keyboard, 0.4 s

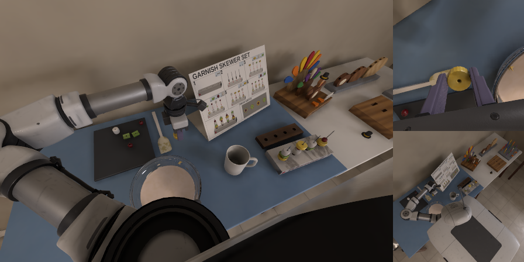R -67 481 365, -1 100 0, 34 0 -94, 34. Base. Head -22 52. Camera 606, 0 79 61, 100 0 0

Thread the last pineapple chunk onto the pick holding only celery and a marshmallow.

> d112 r13 s29 x2
